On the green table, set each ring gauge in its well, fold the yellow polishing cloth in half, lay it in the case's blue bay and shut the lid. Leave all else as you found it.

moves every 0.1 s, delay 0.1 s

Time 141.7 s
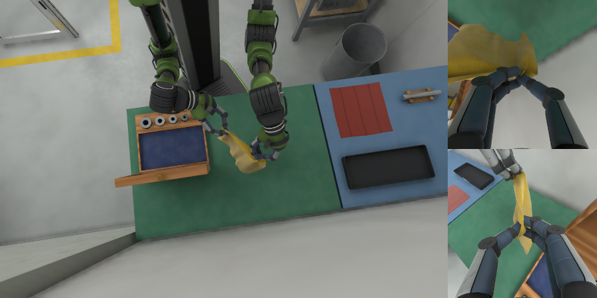C578 R502705308559562448434500424000t500495646i512503647m488505647e447724391 L534705285482592467577492436000t500500644i512488646m488492646e535696391

hold
hold
hold
hold
hold
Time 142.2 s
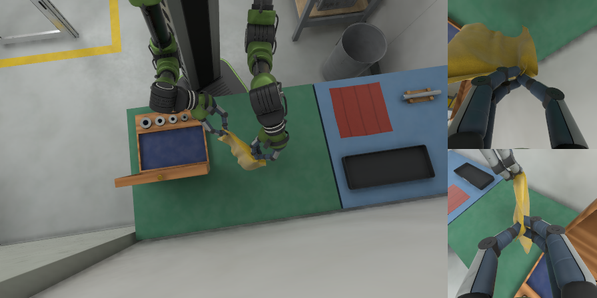C578 R502705308559562448434500424000t500495646i512503647m488505647e447724391 L534705285482592467577492436000t500500644i512488646m488492646e535696391

hold
hold
hold
hold
hold
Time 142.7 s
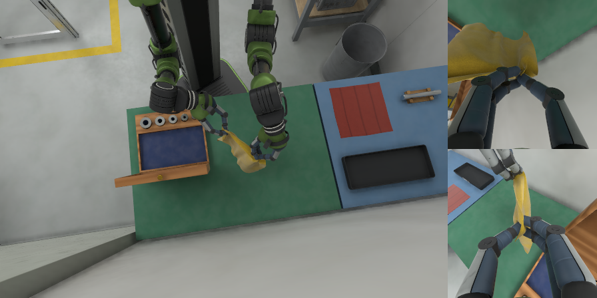C578 R502705308559562448434500424000t500495646i512503647m488505647e447724391 L534705285482592467577492436000t500500644i512488646m488492646e535696391

hold
hold
hold
hold
hold
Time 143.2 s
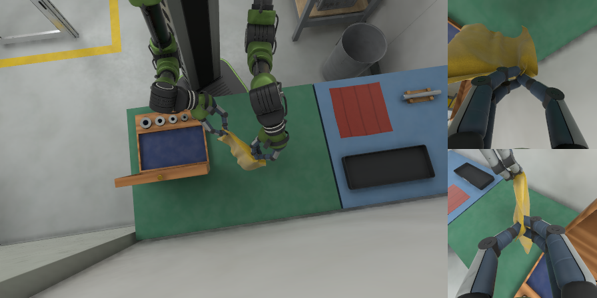C578 R502705308559562448434500424000t500495646i512503647m488505647e447724391 L534705285482592467577492436000t500500644i512488646m488492646e535696391

hold
hold
hold
hold
hold
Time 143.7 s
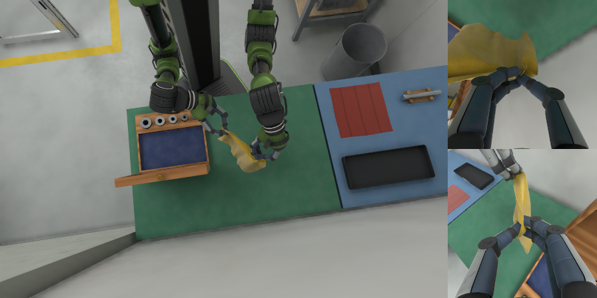C578 R502705308559562448434500424000t500495646i512503647m488505647e447724391 L534705285482592467577492436000t500500644i512488646m488492646e535696391

hold
hold
hold
hold
R502502503500500500500 L505503500
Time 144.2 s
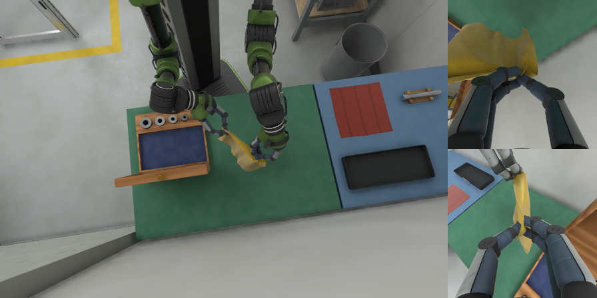C578 R502705308559562448434500424000t500495646i512503647m488505647e447724391 L534705285482592467577492436000t500500644i512488646m488492646e535696391

R506506501501500501500 L509507499
R512514499501499502500 L515514497500500500500
R518520497502499503500 L521521495499499501500
R522526498503499503500 L525527497
R524529502503499504500 L527531501499499502500
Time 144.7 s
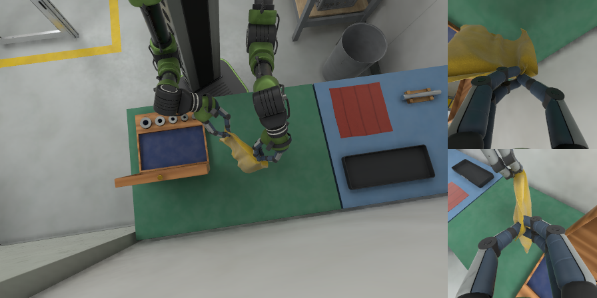C578 R505709307558564449435499424000t500495646i512503647m488505647e448724391 L537708284481592467577493437000t500500644i512488646m488492646e537697391

R524531512504499505500 L526532511499499502500
R523532522505499506500 L525534521499499503500
R522534530505499507500 L524535530499499503500
R521535535506499507500 L523536535500499503500
R521535538506499508500 L523536537500498503500
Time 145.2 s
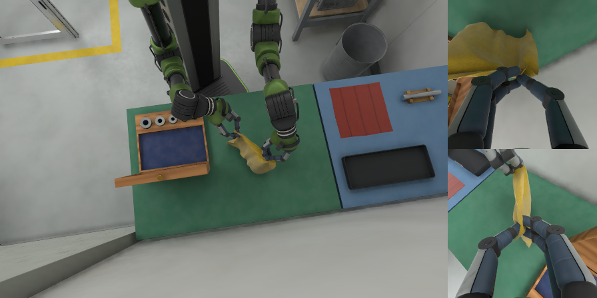C578 R515722311554571454436499423000t500495646i512503647m488505647e448724394 L546721288478591466578495438000t500500644i512488646m488492646e541703398

R521536538506498508500 L523537537500498503500
R521536538506498508500 L522537538500498503500
R520536539506498508500 L521537538499499504500
R519536539506499508500 L521536539499499504500
R519536540506498508500 L520536539499499504500
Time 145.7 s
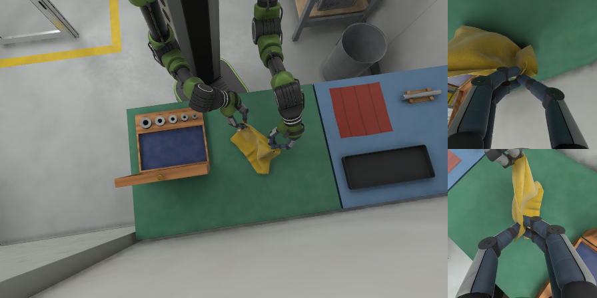C578 R523736325546580461437499422000t500495646i512503647m488505647e445724401 L554736301475590465580499440000t500500644i512489646m488492646e545713413

R519535540506498507500 L520536540500499503500
R519536540507498507500 L519536539500499503500
R518536539507498508500 L519536539500499503500
R518535539507499508500 L518535538500498504500
R517534538507499508500 L518534538499498504500
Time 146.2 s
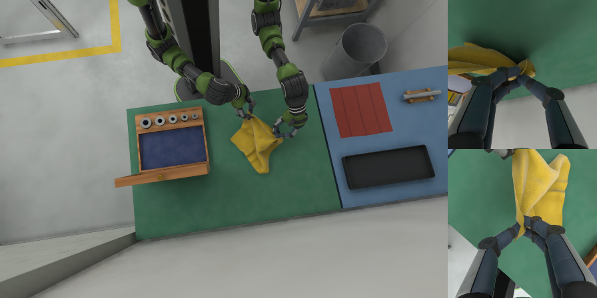C578 R530750339538587469439499421000t500495646i512504647m488505647e442724403 L562750316471589464580503441000t500500644i512489646m488492646e546719429

R517534538507498509500 L517534538499498504500
R517533538507498509500 L516533538499498504500
R516532537507498508500 L516532536500498504500
R515529534506499507500 L515529533500499503500
R513524530504499505500 L513524530500499503500
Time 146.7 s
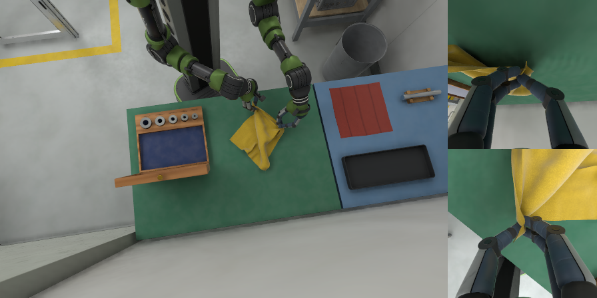C578 R537763354528594478440499420000t500495646i512504647m488505647e442724401 L569763331466587463582507443000t500500644i512489646m488492646e545723442

R510517523 L509518523
R506511517 L506511516
R503506510 L503506510
R501503505501500500500
hold
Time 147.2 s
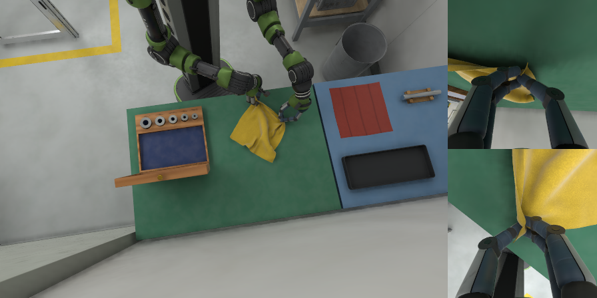C578 R541770362523595482441499419000t500496645i512504647m488505647e443724400 L573771339464586463582509443000t500500644i512489646m488492646e543724449

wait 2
R499499501
hold
L499499500
R498499501
hold
L499500500
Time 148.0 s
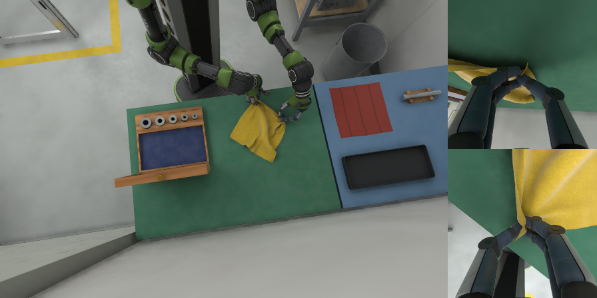C578 R541771363523596483441500419000t500496645i512504647m488505647e443724400 L573771339464586463582509443000t500500644i512489646m488492646e543724449

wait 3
L501499501t500478485i500519491m500518491
L502500502t500495494i500507496m500505496
L503501504t500516500i500493500m500491500
L505502505t500520501i500488501m500485501
L505502506t500524503i500487502m500484502
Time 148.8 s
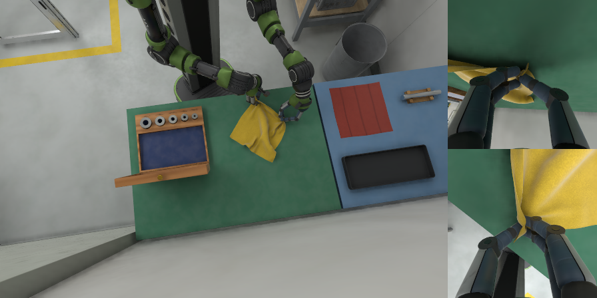C578 R541771363523596483441500419000t500496645i512504647m488505647e443724400 L574771340464586463582509443003t500507643i512486645m488488645e543724449

L505502505t500514502i500492501m500491501
L503501504t500506501i500497501
hold
L501499501t500499500i500501500
L502499500
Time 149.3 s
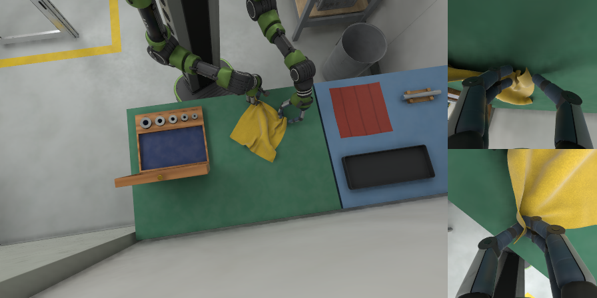C578 R541771363523596483441500419000t500496645i512504647m488505647e442724400 L575772341464586463582509443031t500525646i512476647m488477646e543724450

L505499499
L509499499
L513499498
L516498497
L518494496
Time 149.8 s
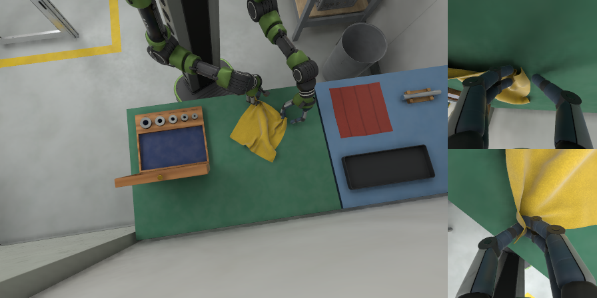C578 R541771363523596483441500419000t500496645i512504647m488505647e442724400 L578772341464586463582509443030t500524646i512477647m488477646e544724449

L517489496
L516483497
L514480497
L510481498
L507485499
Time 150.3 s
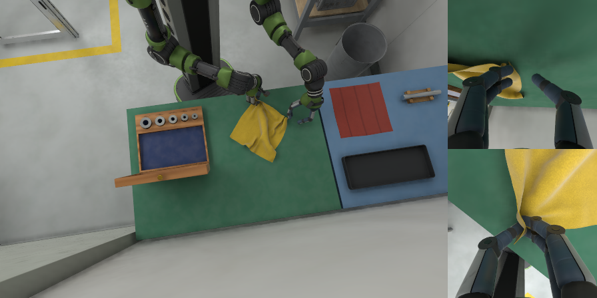C578 R541771363523596483441500419000t500496645i512504647m488505647e442724400 L585767339464586463582509443030t500524646i512477647m488477646e547723445

L503491500
hold
L500497500
hold
hold
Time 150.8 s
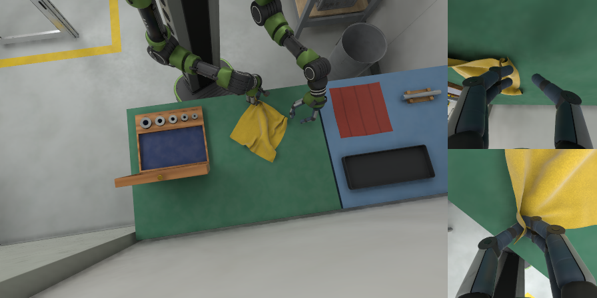C578 R541771363523596483441500419000t500496645i512504647m488505647e442724400 L586764339464586463582509443030t500524646i512477647m488477646e548723443

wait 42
L496499498502501496500t500492500i500508500m500507500
L493499495504502492500t500496500i500502500m500503500
L486499488509504486500t500491497i500507498m500506498
L480499483513506480500t500497500i500504500m500503500
L475499479515507475500t500496500i500505500m500504500
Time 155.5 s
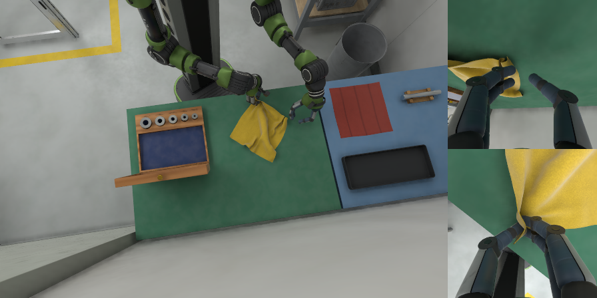C578 R541771363523596482441500419000t500496645i512504647m488504647e442724400 L585764337470589467581506442020t500518645i512481646m488481646e547723442

L474500477516508473500m500502501
L475505479514507476500t500497500i500504500m500504500
L479510482511505481500m500504500
L484517487507503488500t500493497i500506498m500505498
L489520491t500484492i500513494m500512495
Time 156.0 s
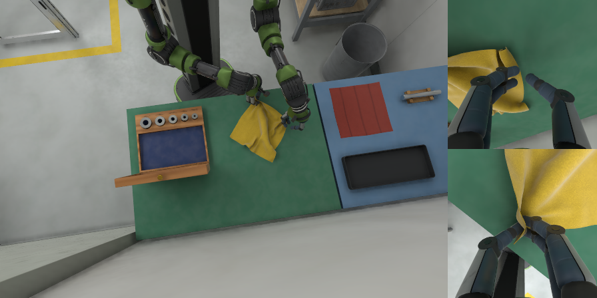C578 R541771363523596483441500419000t500496645i512504647m488504647e442724400 L576766329498599487575493435010t500513645i512487647m488486646e545721432

L495519496t500499500i500502500m500501500
L500515498t500497499i500504499m500504499
L506510500t500509505i500494503m500495503
L512506502
L518503503
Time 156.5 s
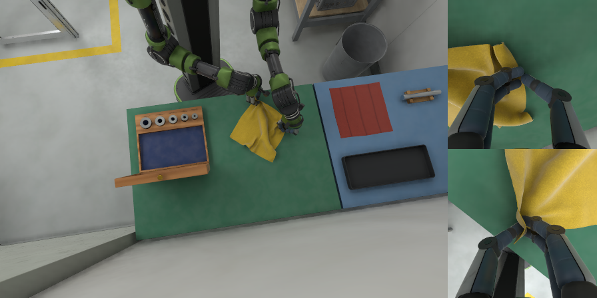C578 R541771363523596483441500419000t500496645i512504647m488504647e442724400 L575773327503599490574491433000t500507643i512494645m488492644e544720429

L523501503i500497501
L525501503t500501500
L526501504
L527501504
L527501504i500499500
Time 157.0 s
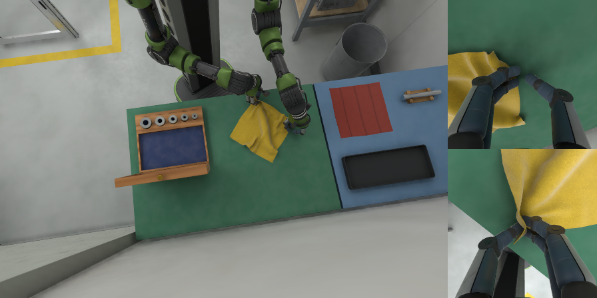C578 R541771363523596483441500419000t500496645i512504647m488504647e442724400 L583773327503599490574491433008t500513646i512488646m488488646e547719428

L526501504
L524501504i500499501
L518500503
L513499503
L507494502
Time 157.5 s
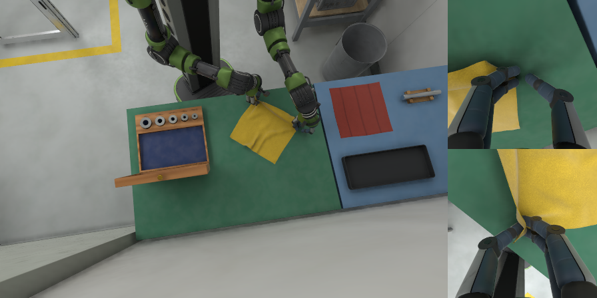C578 R541771363523596483441500419000t500496645i512504647m488504647e442724400 L592773328503599490574491434009t500513646i512488646m488488646e550719427

L503488502
L501483501
L499481501i500501499
L499485501
L499490500
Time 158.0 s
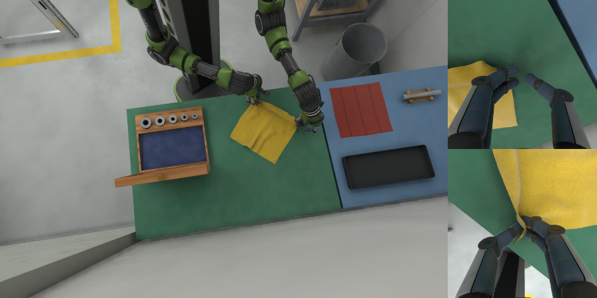C578 R541771363523596483441500419000t500496645i512504647m488504647e442724400 L594769329503599490574491434009t500513646i512487647m488488646e550719427

hold
L500497500
hold
hold
hold
hold
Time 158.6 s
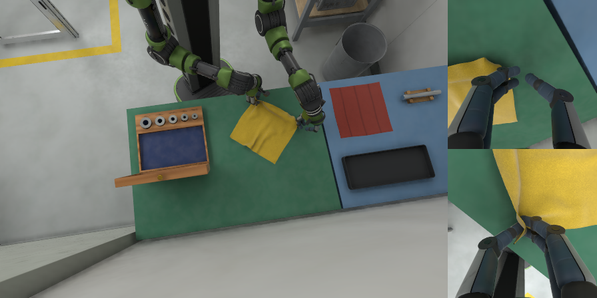C578 R541771363523596483441500419000t500496645i512504647m488504647e442724400 L594767329503599490574491434008t500513646i512488646m488488646e550719427

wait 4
R500500501
R500500502t500520487i500485491m500482490
R501501504t500500496i500503497m500501496
R501502505t500483500i500516500m500515499
R501502506t500480501i500518500m500517500
R500502505t500480502i500518501m500518501
R500501504t500492501i500509501m500509501
Rm500503500
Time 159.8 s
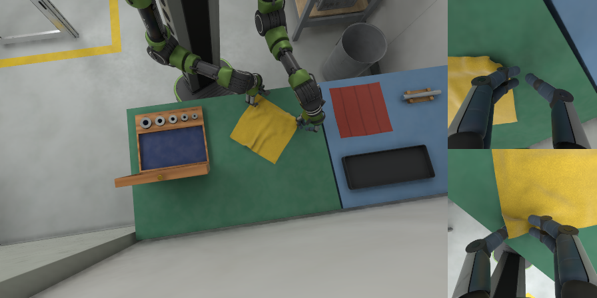C578 R542771364523596483441500419025t500477645i512520646m488520646e442724400 L594767329503599490574491434008t500513646i512488646m488488646e550719427

R500500502t500501500i500500501
R500500503i500499500
R501500507
R502499511
R503499515
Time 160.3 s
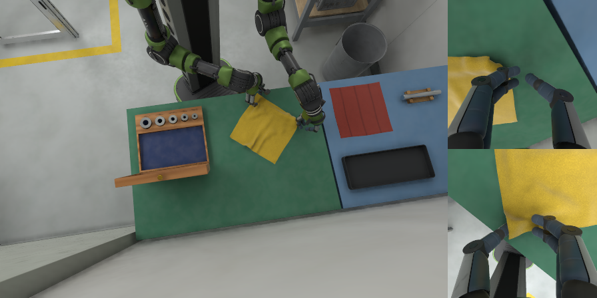C578 R542772366523596483441500419031t500475646i512523647m488523646e442724401 L594767329503599490574491434008t500513646i512488646m488488646e550719427

R503497518
R503493518
R503487517
R503481515
R503478512
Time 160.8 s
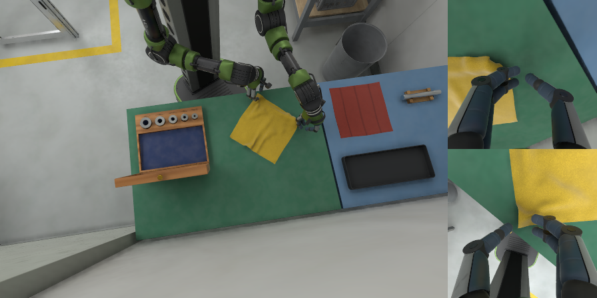C578 R543769372523596482441500419030t500475646i512523647m488523646e441724401 L594767329503599490574491434008t500513646i512488646m488488646e550719427

R502479509
R501484506
R500490504
hold
hold
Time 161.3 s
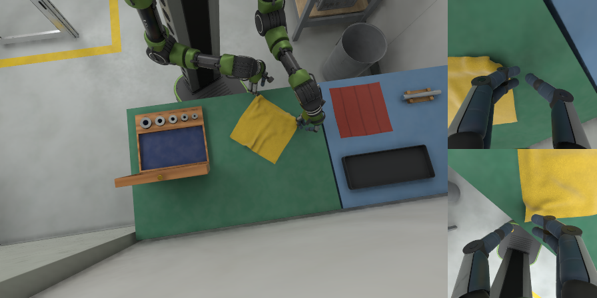C578 R544763375523596482441500419030t500475646i512523647m488523646e441724400 L594767329503599490574491434008t500513646i512488646m488488646e550718427

hold
hold
R499494493501505500500t500492500i500509500m500508500 Lt500509500i500491500m500492500
R499490484502511500500t500483500i500517500m500517500 Lt500517500i500483500m500483500
R498485468504522501500t500484500i500517500m500517500 Lt500524500i500476500m500476500
R497485454506531502500 L499499501t500521500i500478500m500478500
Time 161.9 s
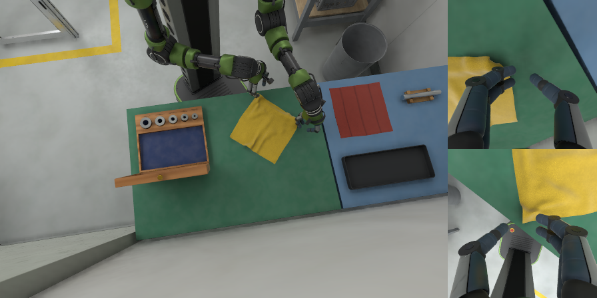C578 R544761372522596482436501423051t500465646i512533647m488533647e441724400 L594767329503599490574491434030t500525646i512478646m488477647e550718427

R497489443508539503500m500505500 L498496502
R496495437508543503500 L494492505500499500500
R495500434509545503500 L483484512501497500500
R494502432508546502500 L470478522503495501500
R494500431509547502500 L453478534504493502500
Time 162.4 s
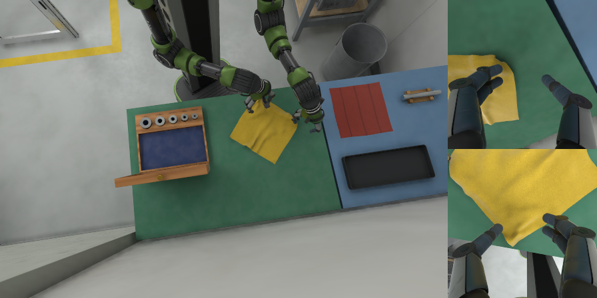C578 R542758349509598485406504467065t500458646i512541647m488541647e448724397 L592764331503600491575491435065t500542646i512460646m488460647e549719428

R494499430508547501500 L441484544506491503500
R493501430508547501500 L436498547506490503500
R493506432508546501500 L440512545506491503500
R494517439507541501500 L455526535505493502500
R495527449506534501500 L470534524504495502500
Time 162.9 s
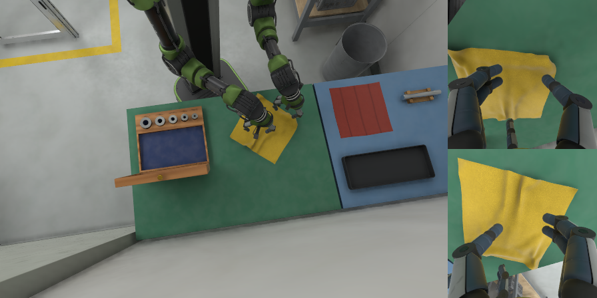C578 R540760322501600495405502530065t500458646i512541647m488541647e459723387 L570762347501600497582498444065t500542646i512459646m488459646e542723441

R497533466504523500500 L484533514
R498533481502513500500 L492527507
R499527493 L496518504
R499520498 L498511502
R499512500
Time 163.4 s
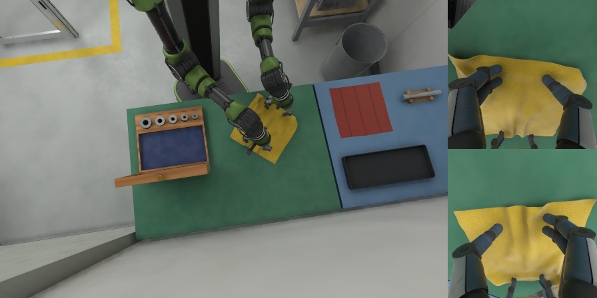C578 R539771311500600501415499553065t500458646i512541647m488541647e463721381 L564773351500600500584500446065t500542646i512459646m488459646e540724446

hold
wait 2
Rt500504500i500496500m500496500 Lt500496500i500504500m500504500
Rt500505500i500495500m500495500 Lt500495500i500505500m500505500
hold
Rt500505500i500495500m500495500 Lt500495500i500505500m500505500
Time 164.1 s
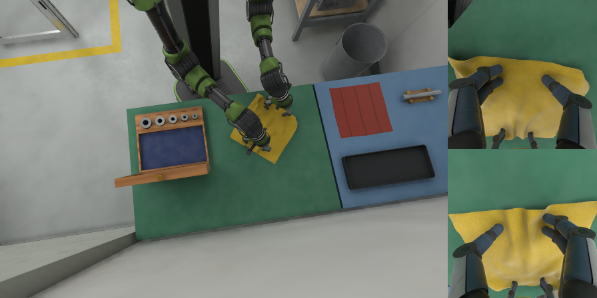C578 R539773310500600500415500553062t500460646i512541647m488539647e463721381 L564773351500600500584500446062t500540646i512461646m488461647e540724446

Rt500505500i500495500m500495500 Lt500495500i500505500m500505500
R500500501t500505500m500495500 Lt500495500i500505500m500505500
Rt500505500i500495500m500495500 Lt500495500i500505500m500505500
Rt500505500i500495500m500495500 Lt500495500i500505500m500505500
Rt500505500i500495500m500495500 Lt500495500i500505500m500505500
Rt500506500i500495500m500495500 Lt500495500i500505500m500505500
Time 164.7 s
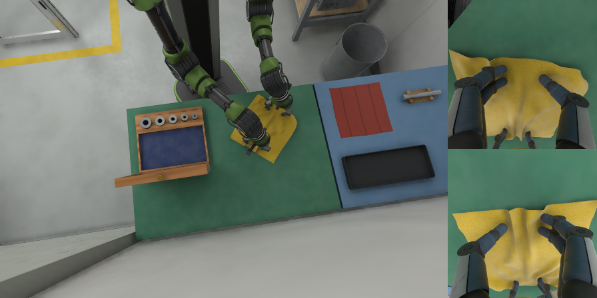C578 R539773310500600500415500553051t500467646i512537647m488533647e463721381 L564773351500600500584500446051t500536646i512468646m488468647e540724446

Rt500506500i500495500m500494500 Lt500494500i500505500m500505500
Rt500506500i500494500m500494500 Li500505500m500505500
Rt500506500m500494500 Lt500494499i500505500m500505500
Rt500506500i500494500m500494500 L499501501501500500500t500494499i500505500m500505500
Rt500506500i500494500m500494500 Lt500494499i500505500m500505500
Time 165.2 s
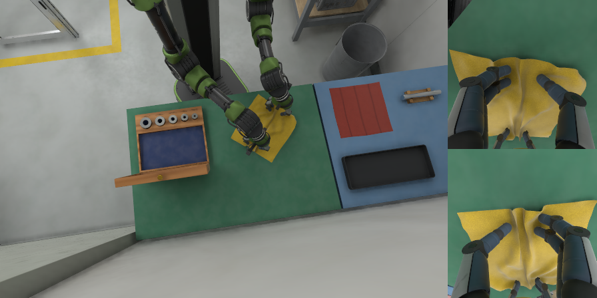C578 R539773310500600500415500553038t500474646i512533647m488526647e463721381 L564773351500600500584500446040t500532646i512474646m488475647e540724446

Rt500507499i500494499m500494499 Lt500495500i500505500m500506500
Rt500507499i500494499m500494499 Lt500495500i500505500
Rt500506500i500494500m500495500 Lt500496500i500505500m500506500
Rt500505500i500495500m500496500 Lt500495500i500505500m500502499
Rt500506500i500495500m500496500 Lt500495500i500505500
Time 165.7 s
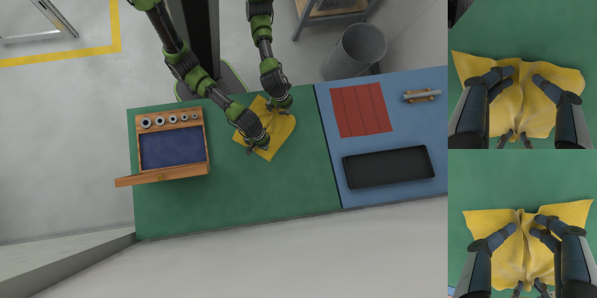C578 R539773311500600500415500553023t500482646i512527647m488517646e463721381 L564773351500600501584501446028t500524645i512480647m488478647e540724446

Rt500507499i500494499m500495500 Lt500495500i500505500
Rt500507499i500494499 Lt500495500i500506500m500501500
Rt500506499i500495500m500495500 L500500501t500495500i500501499
R499500501t500505500i500496500m500495500 Lt500495500i500501499
Rt500505500i500496500m500495500 Lt500495500
